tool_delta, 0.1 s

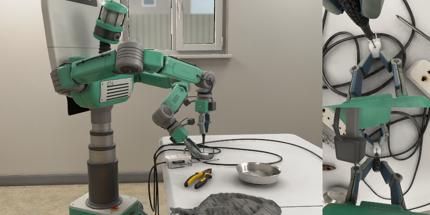R 179 312 1400, 0 100 0, 61 0 80, 16. L 151 409 1410, 68 72 -15, -22 0 -98, 17. Base. Camera 1168, 0 15 99, 100 1 0

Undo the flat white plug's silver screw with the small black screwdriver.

R500501503500500442491 L500500500500500500493 B500500500
